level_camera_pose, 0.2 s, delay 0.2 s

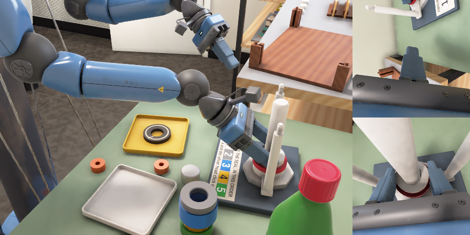R 199 493 563, 77 60 -19, -25 0 -97, 58. L 138 398 794, 54 56 -62, -37 83 42, 0. Base. Camera 1418, -1 58 81, 100 1 0
R550623391577560481475500403058 L534599449554556438463583542000 B500500500

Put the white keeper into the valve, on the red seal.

R550624391577561480475500403069
